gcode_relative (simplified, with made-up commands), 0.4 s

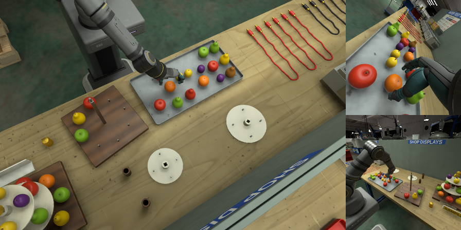R 477 144 65, 0 0 -100, 30 95 0, 66, tips 13 0 105, 18 78 105, 4 79 105. Base. Camera 890 -145 909, -30 24 -92, 51 86 6

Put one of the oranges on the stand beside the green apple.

G91 G1 X0.4 Y0.3 Z-18.5 A0.0 B0.0 C0.0 S66.1
